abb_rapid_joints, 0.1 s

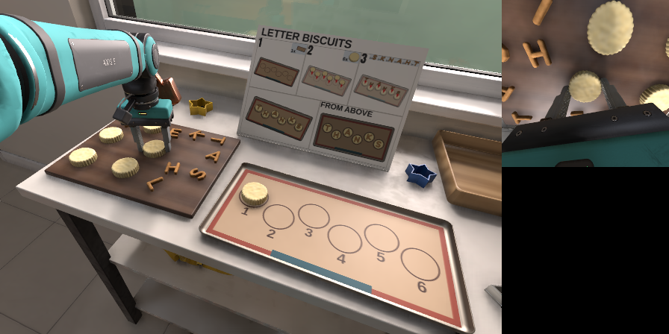R joints -21 5 101 0 73 1, 659 227 30, 0 0 -100, -34 94 0, 56. Camera 204 -164 448, 73 21 -65, 32 -95 4
MoveAbsJ [-20.8,5.2,101.2,0.0,73.5,0.7], vmax, fine, tool0;
g_MoveTo 56.3;

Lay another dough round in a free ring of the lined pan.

MoveAbsJ [-20.8,5.1,100.8,0.0,74.0,0.8], vmax, fine, tool0;
g_MoveTo 52.3;
